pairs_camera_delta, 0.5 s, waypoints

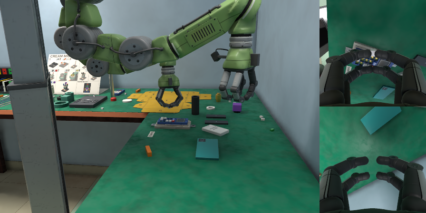R 222 -15 760, 3 96 27, 70 -22 68, 14, tips 18 -15 130, 18 15 130, -18 14 130, -18 -14 130. L 45 6 1191, 5 99 15, 99 -8 14, 5, tips 18 11 131, 18 -10 131, -18 -6 129, -18 7 129. Base. Camera 398, -3 -96 -27

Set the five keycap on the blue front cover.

R: position x=+0 y=+0 z=+0 grip=+1 thumb thumb_x=+0 thumb_y=-1 thumb_z=+0 index index_x=+0 index_y=+0 index_z=+1 middle middle_x=+0 middle_y=+0 middle_z=+0 ring ring_x=+0 ring_y=+0 ring_z=+0 | L: position x=-13 y=+42 z=-53 rotation rx=+0.2 ry=+17.7 rz=+4.7 grip=-5 thumb thumb_x=+0 thumb_y=-3 thumb_z=-2 index index_x=+0 index_y=+5 index_z=-2 middle middle_x=+0 middle_y=+2 middle_z=-1 ring ring_x=+0 ring_y=-3 ring_z=-2 | base forward=+0 left=+0 turn_left=+0.0
